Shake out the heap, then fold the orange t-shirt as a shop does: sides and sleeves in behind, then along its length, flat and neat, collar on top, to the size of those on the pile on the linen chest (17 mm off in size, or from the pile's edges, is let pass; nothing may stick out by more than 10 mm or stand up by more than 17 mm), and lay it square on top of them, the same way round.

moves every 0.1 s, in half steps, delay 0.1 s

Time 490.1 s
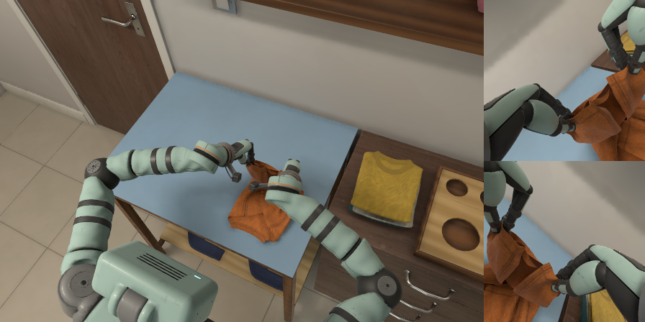C556 R510741391495598520543484589000t513532606i518543606m504539606e551716306 L483741407520598505445516418000t510467605i518459605m503457606e387713383

hold
R492502487504500499500 L492502487502500498500
R487510476506500497500 L487510476506500497500
R484518470509500495500 L482518469509500493500
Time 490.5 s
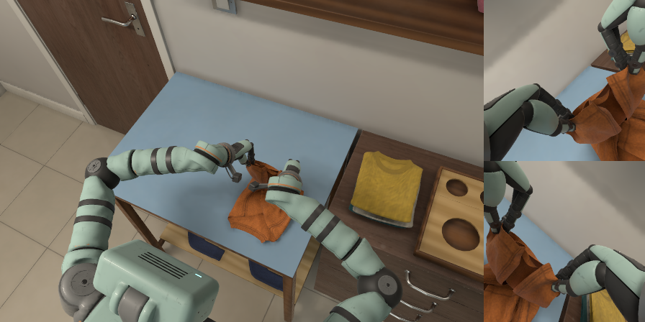C556 R509742390495598521543483589000t513532606i518543606m504539606e551717305 L483742406521598506445516418000t510467605i518459605m503457606e386713383

R480526465511500495500 L480526465511500493500
R479532463513500496500 L478534465511500493500
R480536465513500494500 L480538465511500491500
R480540467513500494500 L482540467513500492500
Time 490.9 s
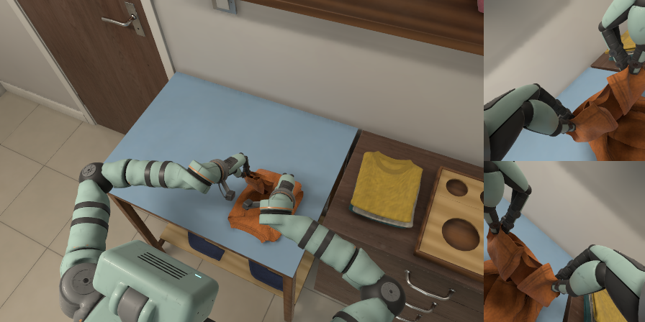C556 R506748384498596529542474587000t513532606i518543606m504539606e553722302 L479748400526596514446526420000t510467605i518459605m503458606e380718382

R482544471513500494500 L484542470513500492500
R485546474513500494500 L485544474511500491500
R487546476513500494500 L487546478511500493500
R489546480511500493500 L489548480511500493500
